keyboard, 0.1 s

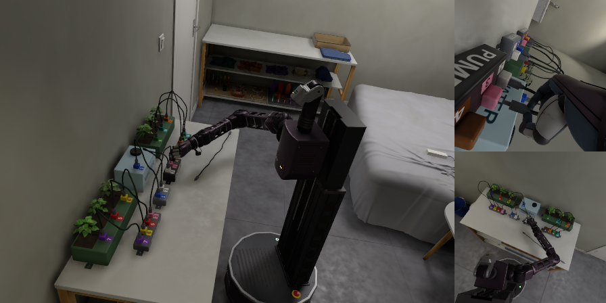R -170 962 1320, -96 28 -7, 2 -17 -99, 0, tips 15 27 90, 16 40 91, 5 38 53, -8 36 47, -18 35 42. Base. Camera 1075, 7 57 82, 99 -12 0

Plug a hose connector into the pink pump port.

> d1 f2 k1
